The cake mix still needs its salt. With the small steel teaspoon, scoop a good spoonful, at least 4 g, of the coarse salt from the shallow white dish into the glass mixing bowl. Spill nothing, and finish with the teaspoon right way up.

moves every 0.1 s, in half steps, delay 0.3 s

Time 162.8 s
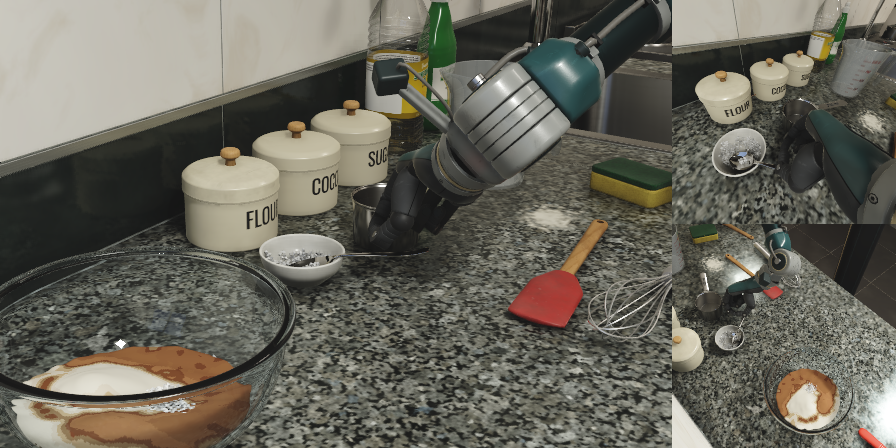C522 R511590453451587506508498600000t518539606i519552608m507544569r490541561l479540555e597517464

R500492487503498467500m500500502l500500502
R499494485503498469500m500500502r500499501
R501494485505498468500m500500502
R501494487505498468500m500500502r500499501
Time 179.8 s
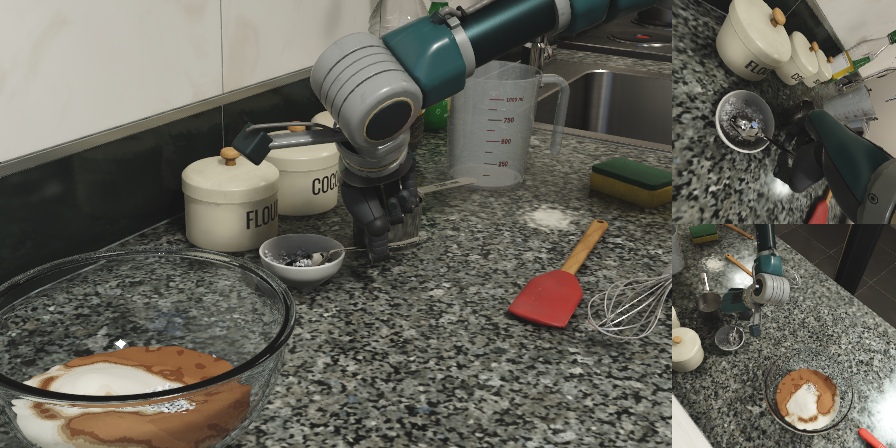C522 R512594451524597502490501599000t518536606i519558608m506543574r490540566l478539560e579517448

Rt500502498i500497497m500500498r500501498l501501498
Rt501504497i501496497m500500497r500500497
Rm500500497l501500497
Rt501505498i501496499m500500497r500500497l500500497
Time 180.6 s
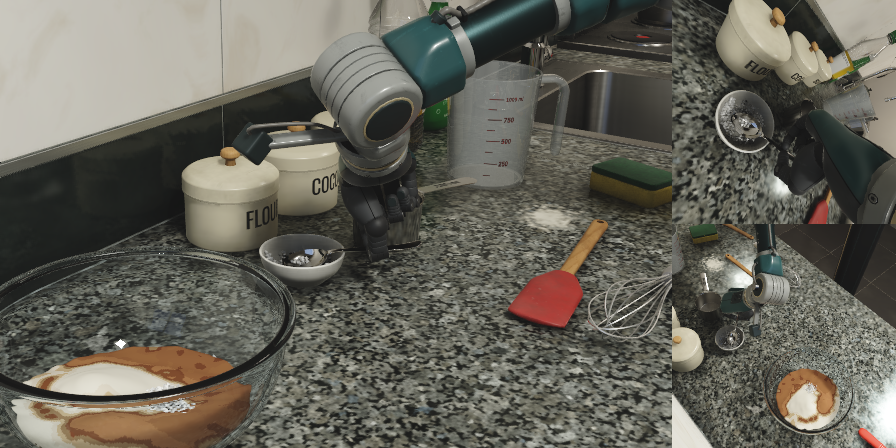C522 R512594451524597502490501599000t518537605i519553607m506544570r490540562l479539556e579517448

hold
hold
hold
hold
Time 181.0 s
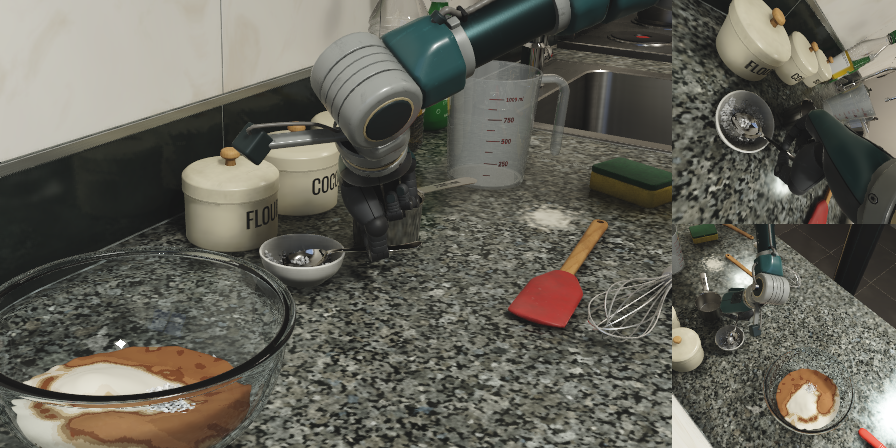C522 R512594451524597502490501599000t518536605i519553608m506544566r491541559l479540554e579517448

hold
hold
hold
hold
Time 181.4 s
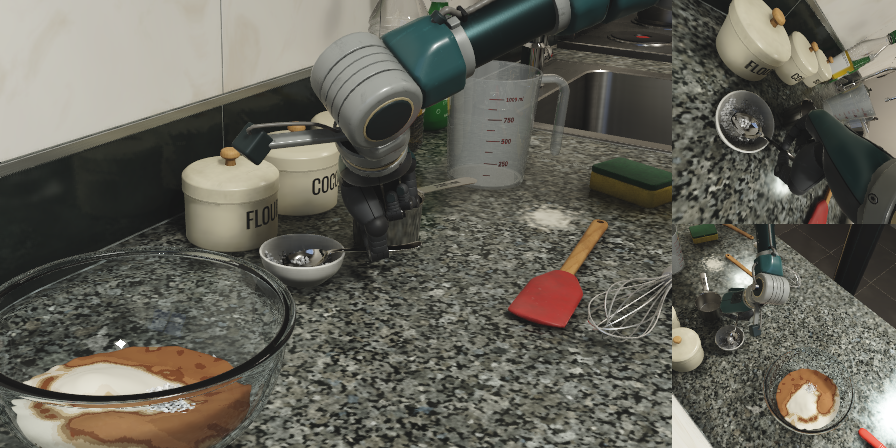C522 R512594451524597502490501599000t518536605i519553608m506544566r491541559l479541554e579517448

Rt500503499r499501500
Rt500501500i500499500r500501500
Rt500499500i500501500r500499500
Rr500499500
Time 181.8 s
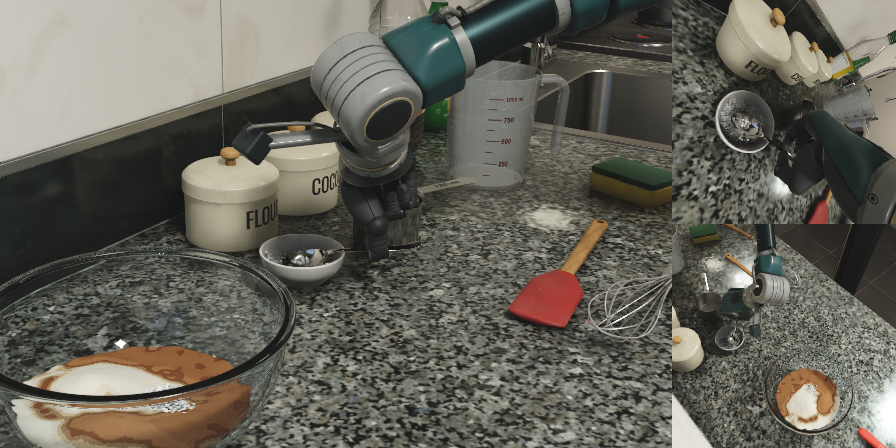C522 R512594451524597502490501599000t518536605i519553608m506544566r490541559l479541554e579517448

Rt500498500i500502500
Rt500497501i500503500
Rt500496500i499504500
Rt500498500
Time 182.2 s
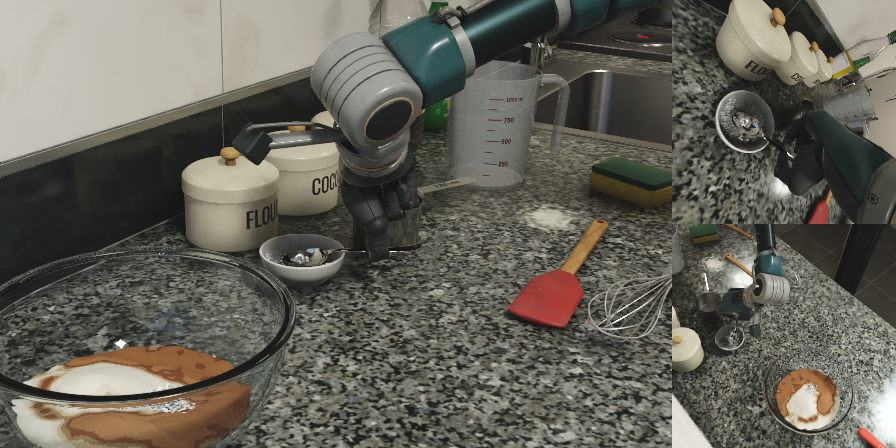C522 R512594451524597502490501599000t518535606i519555608m506544566r490540559l479541554e579517448

Rt500500499i499504500m500499503r500500502l500500502
Rt500501500m500498504r500499503l500500503
Rm500499504r500498503
Rm500499503r500500502
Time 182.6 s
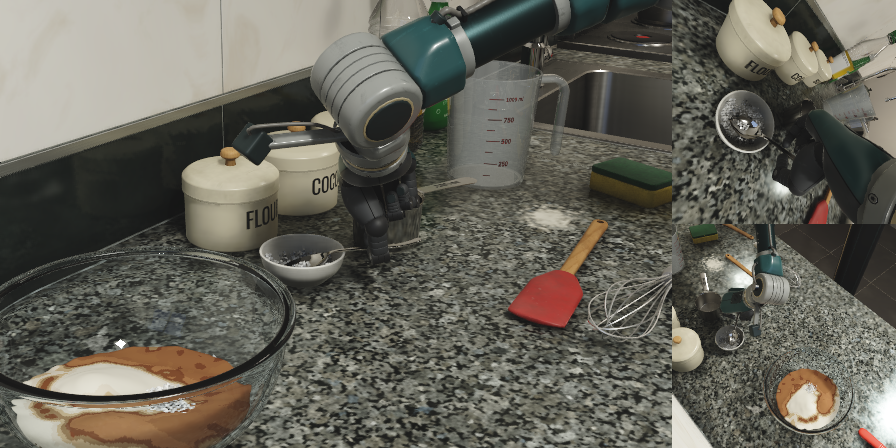C522 R512594451524597502490501599004t518532606i518558608m506544566r490540559l479541554e579517448

Rm500500502r500500502l500500502
R503498497m500500502r500500502
Rm500500502r500500502
Rm500501502l500499501
Rr500501502l501499502
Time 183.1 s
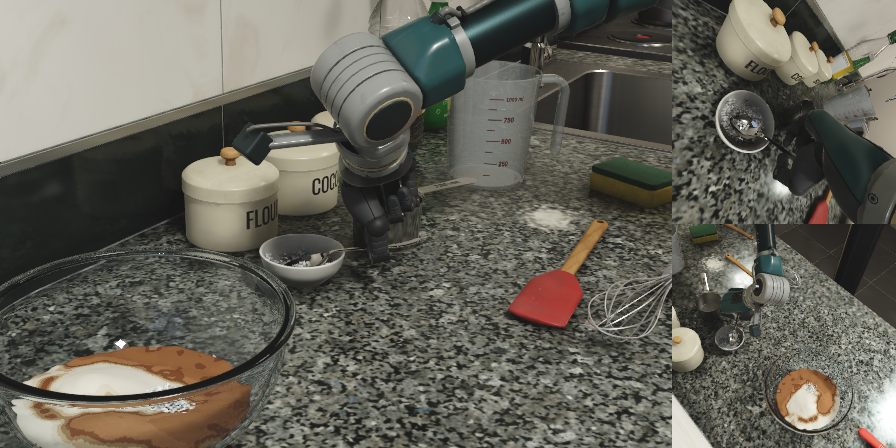C522 R512594451524597502490501599003t518533606i518561608m506543572r490539564l478540558e579517448

Rm500501501l501499501
hold
hold
hold
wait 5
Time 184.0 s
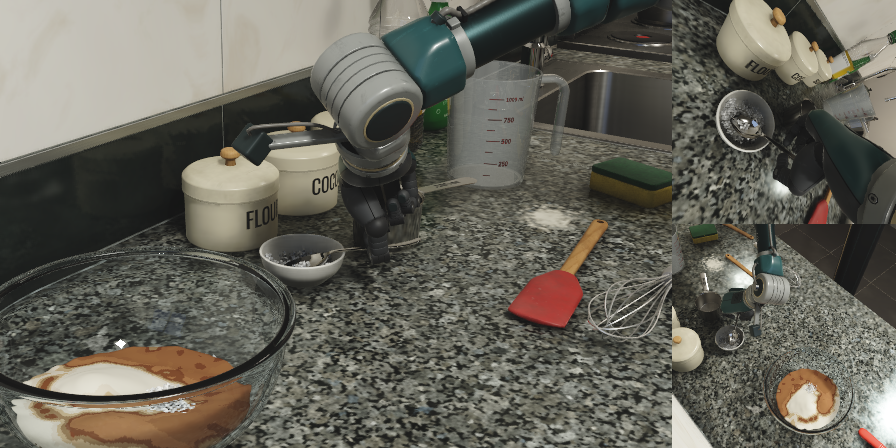C522 R512594451524597502490501599004t518533606i518561608m506543574r490540566l479539559e579517448

R502498499504498500500t500504501i501495500e493496492
R502498499509498501500
R503498497507498502500t500504500i501495500
Ri500495500
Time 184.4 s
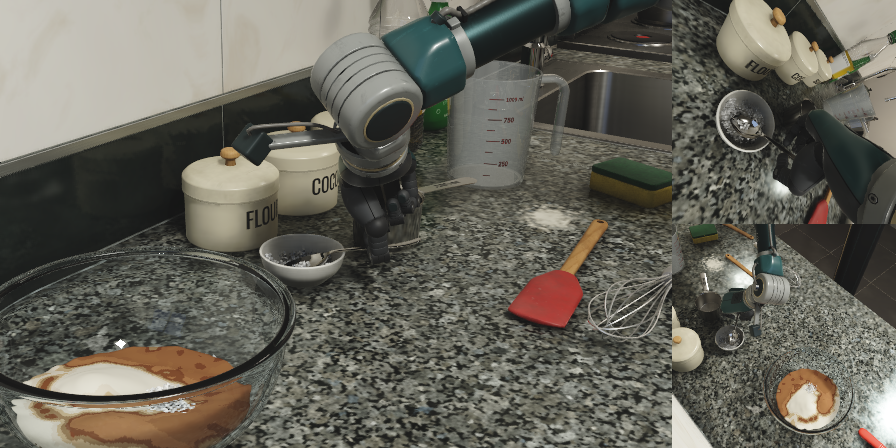C522 R512594451524597502490500599004t518533606i518561608m506543574r490540566l479539559e579517448

Rt500497499i500499499
Rt500500499i500497498m500500499r500500499l500500499
Rt501503498i501496497m500500497r500500497l500500497
Rt501505498
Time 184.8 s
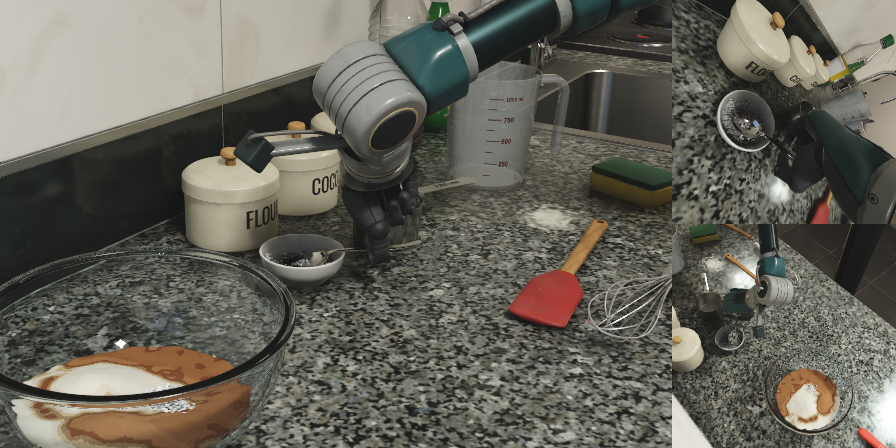C522 R512594451523597506489497599000t518536607i519555609m506543574r490540566l479539559e579516448

Rt501505498i501496498m500500497r500500497
Rt500505498m500500497r500500497l501501498
Rm500500497l501501498
Rt500503499i500498500m500500497r500500497l500500498
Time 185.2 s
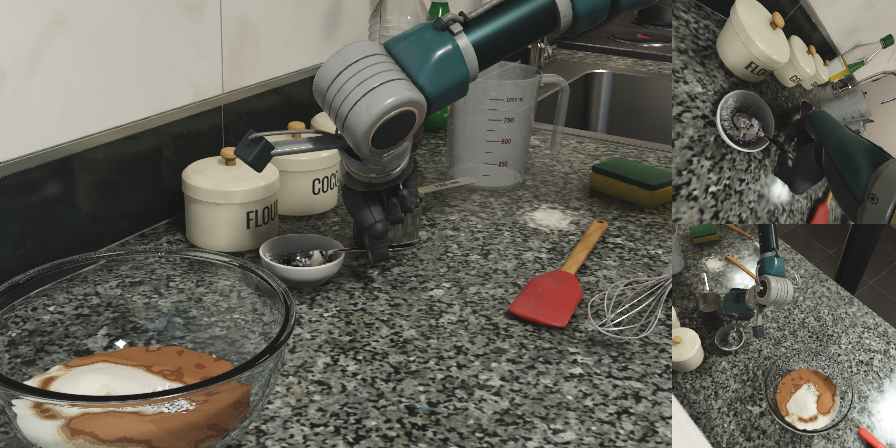C522 R512594451523597506489497599000t518537605i519554607m507544571r490540563l479539557e579516448

Rt500502499m500500497l500500498
Ri500497499m500501498r499501498
Rl500501499
hold
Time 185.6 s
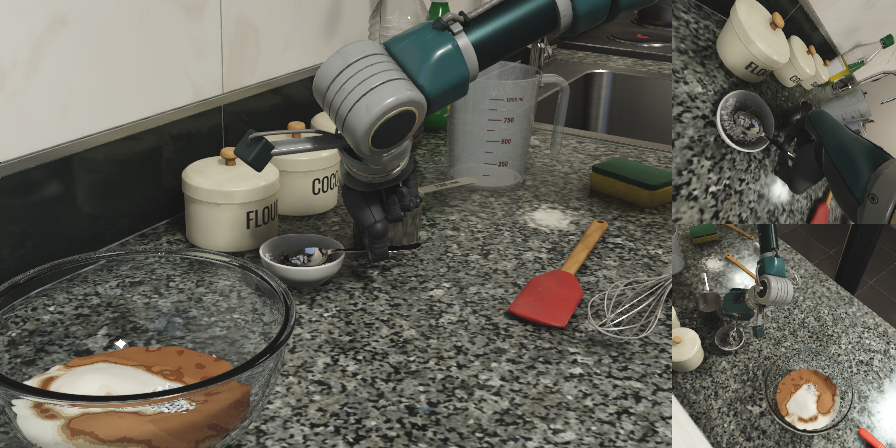C522 R512594451523597506489497599000t518537606i519554607m507544567r491540560l479540554e579516448

hold
hold
hold
hold
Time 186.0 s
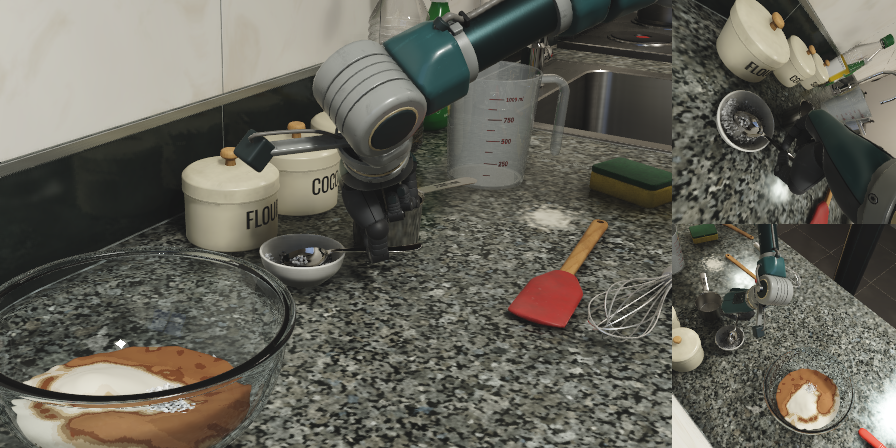C522 R512594451523597506489497599000t518537606i519553607m507544566r490541559l478541553e579516448

hold
hold
hold
hold
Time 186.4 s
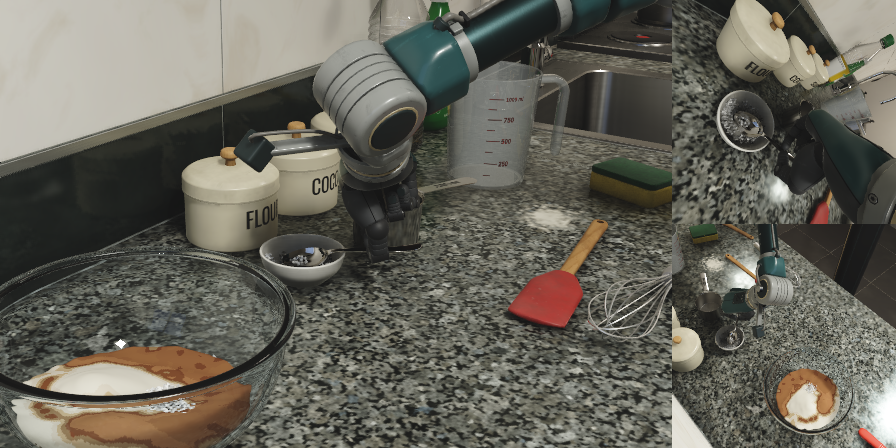C522 R512594451523597506489497599000t518537606i519553607m507544566r490541559l478541553e579516448

hold
hold
hold
hold
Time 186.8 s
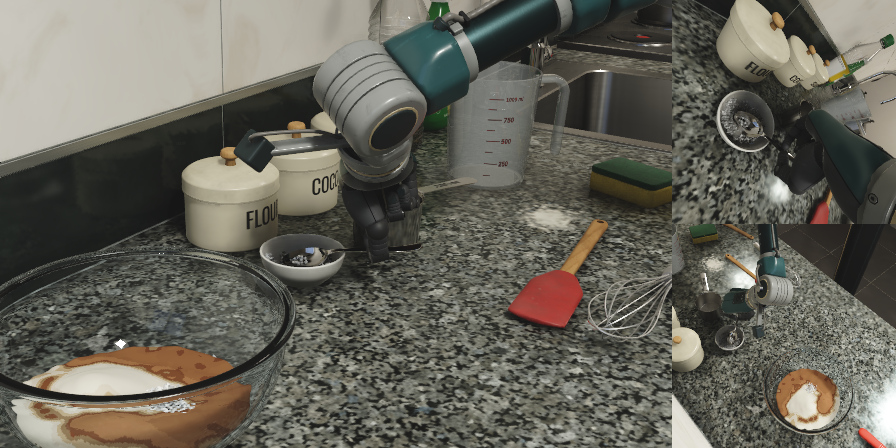C522 R512594451523597506489497599000t518537606i519553607m507544566r490541559l478541553e579516448

hold
hold
hold
hold
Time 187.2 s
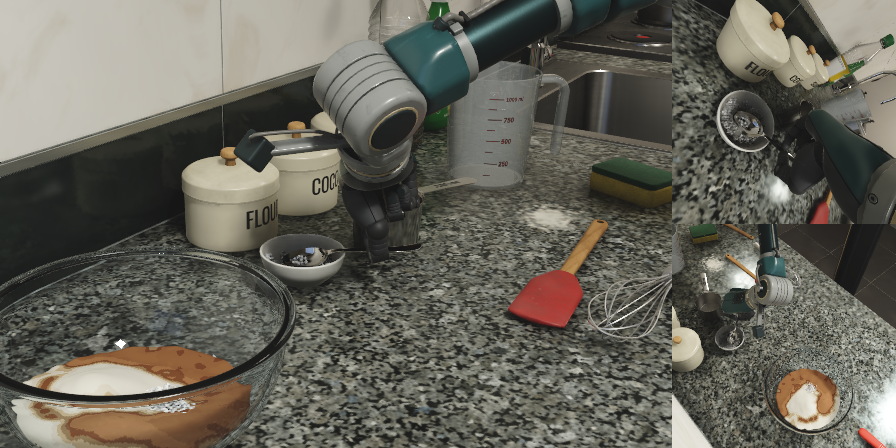C522 R512594451523597506489497599000t518537606i519553607m507544566r490541559l478541553e579516448

R504496499500500504500
R504494499495500510500
R504490499491498516500
R504486500486496520500t500504499i501497499r500501500
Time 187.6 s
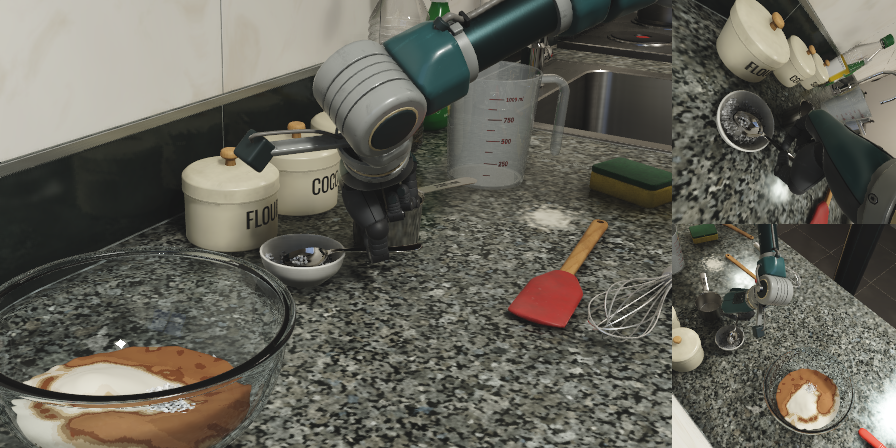C522 R512594451523597506489497599000t518537606i519553607m507544566r490541559l478541553e579516448

R506484500485496523500
R506486500486498525500
R504490499484498525500t500505497i500496498
R504490499484496525500
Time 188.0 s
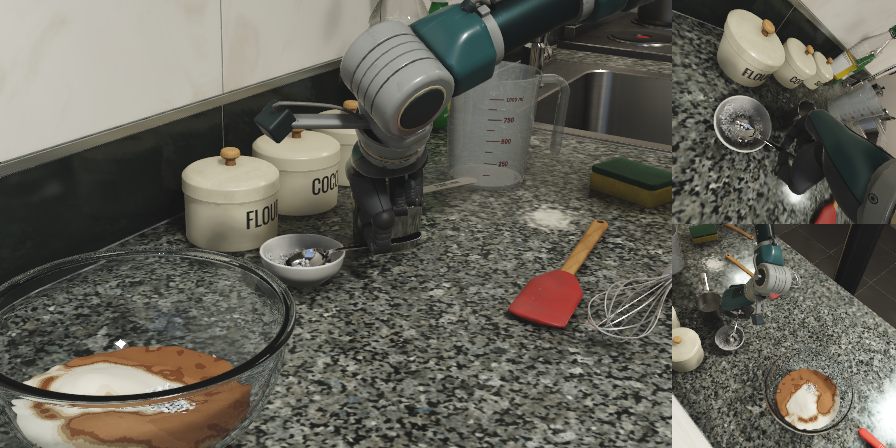C522 R512591452508600498486503599000t518537607i520553607m507545566r490541559l478541553e586514456

R504490499485496523500t501507496i501495498m500500498r500501498l500500499
R504490499485498523500
R504492499486498525500
R504492499486498525500t501506496m500500499r500501498l500501499
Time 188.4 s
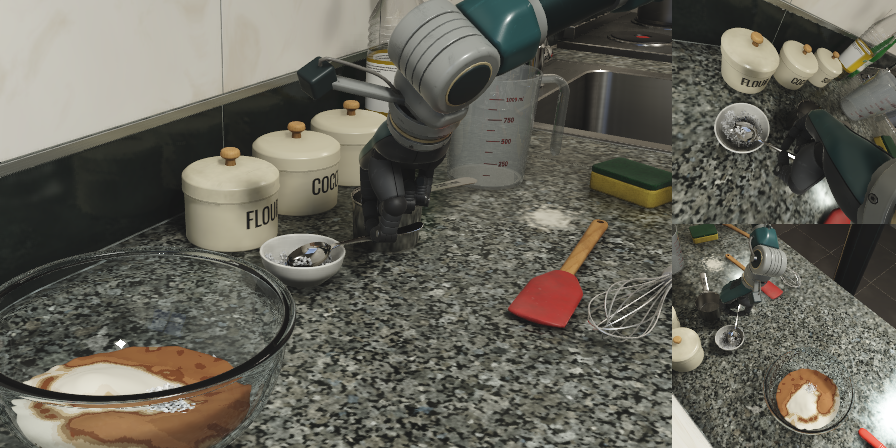C522 R512590451492599488483511598000t517537607i519552607m507545566r490541559l478541553e593514462

R504494499487498518500
R504496499493498511500
R504496499496498508500t502507496i500497499m500501499
hold
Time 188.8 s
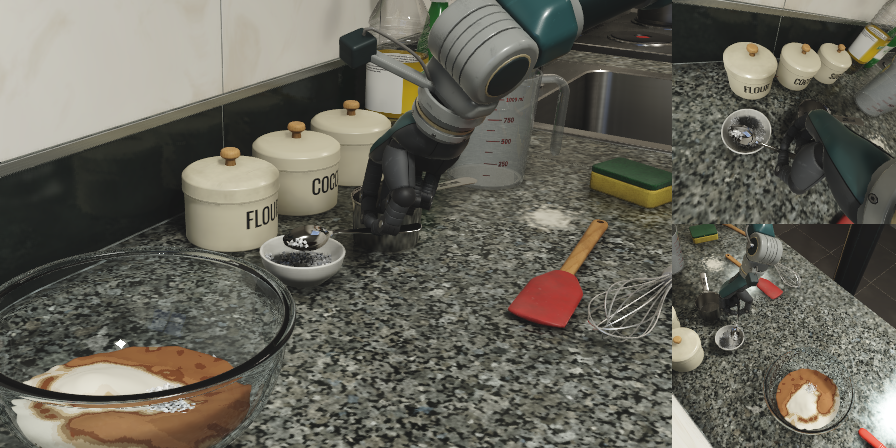C522 R511588451475594477479518596000t517537607i520552607m507545564r490543556l478542552e602515468

R504498499500500500500
hold
R501498497
hold
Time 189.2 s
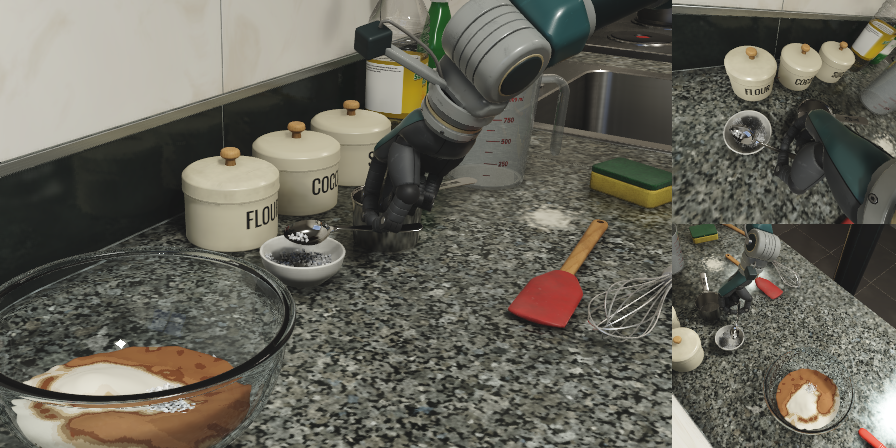C522 R511588451471592475477519595000t517537607i520552607m507545563r490543556l478542551e605515469

hold
hold
R503498497496496501500
R505498496491490505500
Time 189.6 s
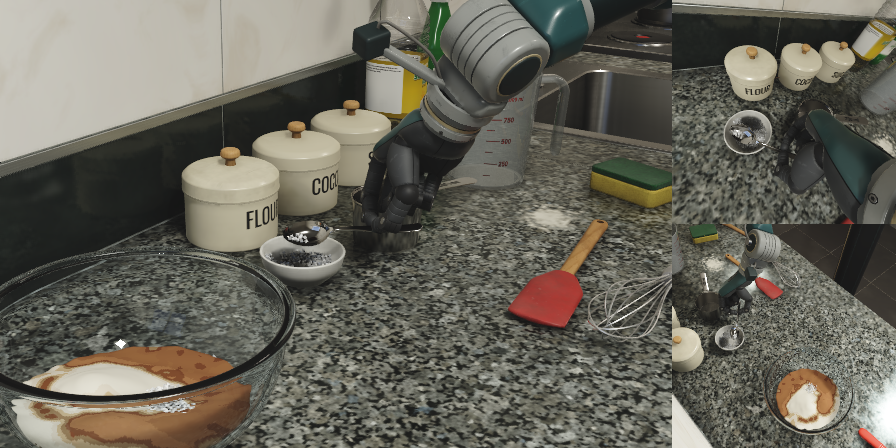C522 R511588451472593475478519596000t517537607i520552607m507546563r490543556l478542551e605515469

R511498496486484507500
R518498496482478509500t502508495
R528500494486478507500
R540500493491480503500
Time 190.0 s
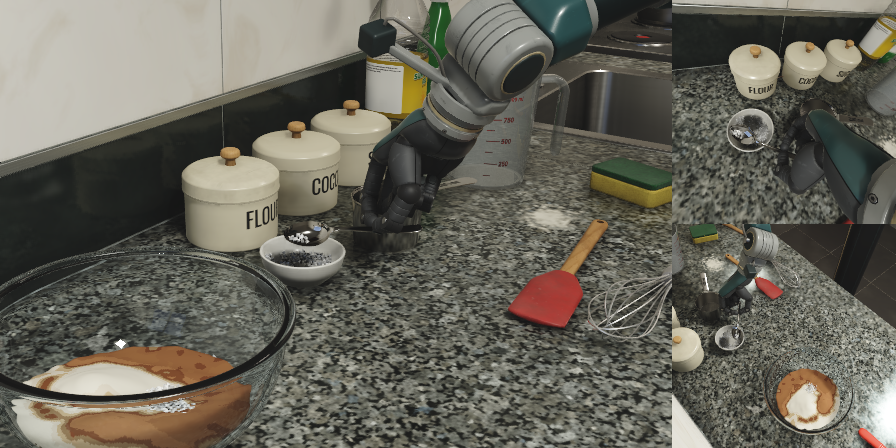C522 R512588450471591469472523593000t517537607i520552607m507546563r490543556l478542551e607515470

R551502494496480500500
R555504494499480496500
R555510494499484496500
R550516496499488496500
